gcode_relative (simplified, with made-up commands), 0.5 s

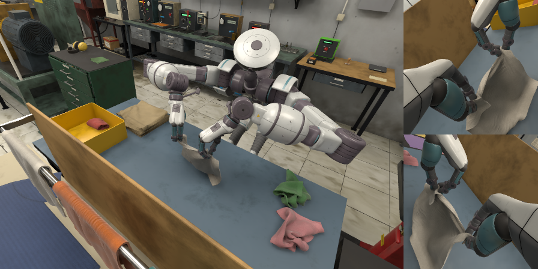R 727 -71 203, 0 1 -100, 83 55 1, 1, tips 20 49 152, 29 71 154, 6 70 154. L 724 101 197, -1 0 -100, -85 53 1, 0, tips 23 -50 152, 31 -70 154, 6 -66 153. Base. Camera 1312 462 825, -65 -45 -61, -60 80 5

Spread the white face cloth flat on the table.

T1 G91 G1 X57.1 Y-0.7 Z-45.5 A0.0 B0.0 C0.0 S0.0
T2 G91 G1 X56.8 Y-0.3 Z-45.3
